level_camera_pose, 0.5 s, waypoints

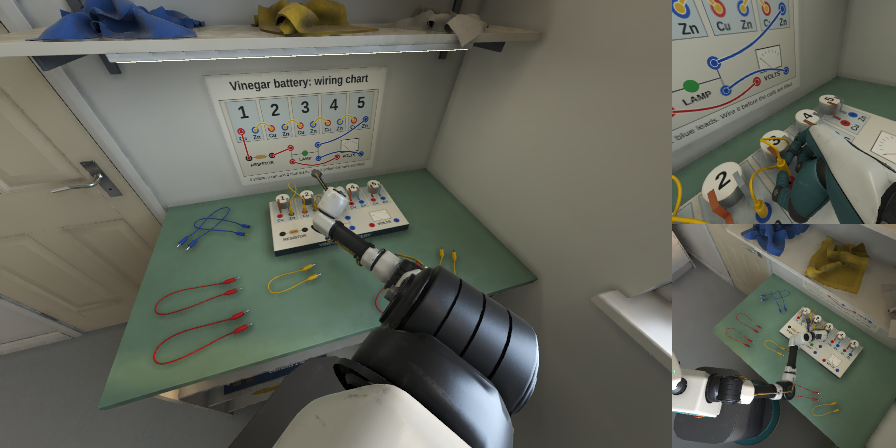R -28 569 681, -47 75 46, 70 0 71, 2, tips 18 34 106, 18 58 107, 7 45 64, -10 43 57, -22 42 52. Base. Head -50 45. Camera 1484, 1 72 70, 100 -1 0
R493642420453575546570500571002t500500500i500500500m500500500r500500500l500500500 B500500500 E500500

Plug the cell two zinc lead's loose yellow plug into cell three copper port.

R493645420453575546570500571000t500503498i501497498l501500499
